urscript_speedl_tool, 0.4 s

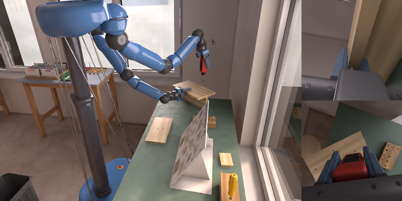R 358 504 1484, 32 94 8, 28 -1 -96, 46. L 249 715 1529, 85 1 52, 0 100 -1, 19. Base. Camera 1648, -3 46 89, 100 6 0

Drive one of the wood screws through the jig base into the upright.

speedl(in_tool([-0.006, 0.001, 0.015, 0.01, 0.03, 0.00]), a=5) # right
rq_move(157) # right
speedl(in_tool([0.000, 0.000, 0.000, 0.00, 0.00, 0.00]), a=5) # left
rq_move(255) # left
set_base([0.000, 0.000, 0.000])
